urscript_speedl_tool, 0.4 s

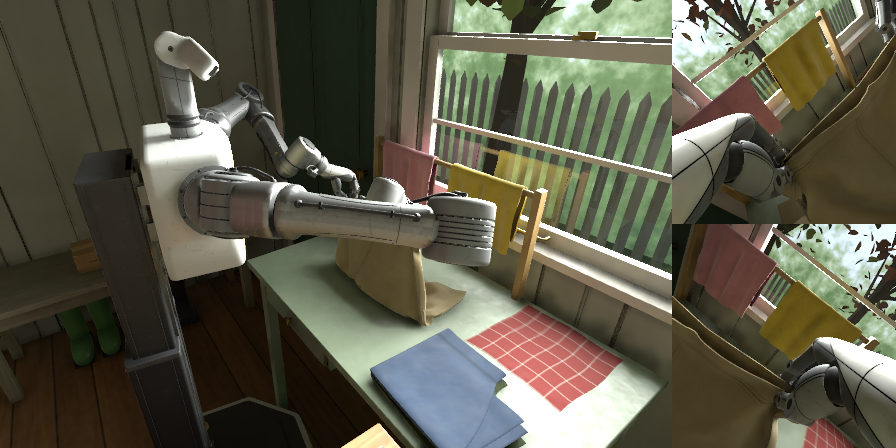R 201 561 972, 14 98 13, 74 -19 65, 0, tips 19 53 131, 28 63 137, 6 59 135, -11 52 131. L 27 563 1235, 17 98 4, -95 18 -25, 0, tips 20 -55 129, 22 -68 137, 5 -60 134, -11 -57 132. Base. Camera 1598, -1 46 89, 100 2 0

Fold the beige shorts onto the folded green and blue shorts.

speedl(in_tool([0.014, -0.135, 0.151, -0.13, -0.02, 0.00]), a=5) # right
rq_move(255) # right
set_thumb([0.000, 0.000, 0.000]) # right
set_index([0.000, 0.000, 0.000]) # right
set_middle([0.000, 0.000, 0.000]) # right
set_ring([0.000, 0.000, 0.000]) # right
speedl(in_tool([0.033, 0.129, 0.153, 0.13, -0.01, 0.04]), a=5) # left
rq_move(255) # left
set_thumb([0.000, 0.000, 0.000]) # left
set_index([0.000, 0.000, 0.000]) # left
set_middle([0.000, 0.000, 0.000]) # left
set_ring([0.000, 0.000, 0.000]) # left
set_base([0.000, 0.000, 0.000])
